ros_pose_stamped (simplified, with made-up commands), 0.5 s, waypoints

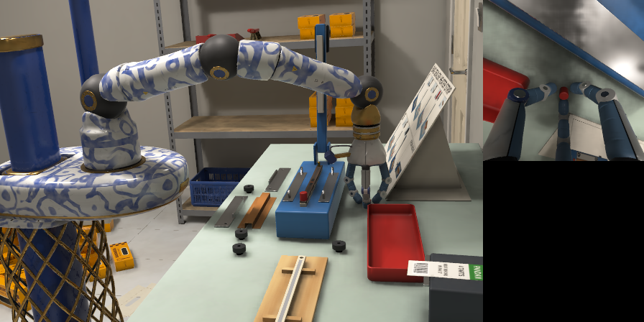R 674 50 888, 0 0 -100, -1 100 0, 26, tips 0 -21 146, 18 10 147, -18 11 146. Base. Camera 763 -1236 1367, -28 92 -28, 96 27 -7
pose: {position: {x: 0.6737, y: 0.0497, z: 0.8875}, orientation: {x: 0.006, y: -1.000, z: 0.002, w: 0.001}}
gripper: {position: 0.0256}
thumb: {thumb_x: 0.0000, thumb_y: -0.0209, thumb_z: 0.1464}
index: {index_x: 0.0179, index_y: 0.0102, index_z: 0.1466}
middle: {middle_x: -0.0180, middle_y: 0.0107, middle_z: 0.1464}
base: {forward: 0.0000, left: 0.0000, turn_left: 0.000}

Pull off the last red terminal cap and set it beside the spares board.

pose: {position: {x: 0.6661, y: 0.0387, z: 0.9667}, orientation: {x: 0.006, y: -1.000, z: 0.002, w: 0.001}}
gripper: {position: 0.0258}
thumb: {thumb_x: 0.0000, thumb_y: -0.0203, thumb_z: 0.1464}
index: {index_x: 0.0184, index_y: 0.0105, index_z: 0.1466}
middle: {middle_x: -0.0178, middle_y: 0.0105, middle_z: 0.1464}
base: {forward: 0.0000, left: 0.0002, turn_left: 0.000}
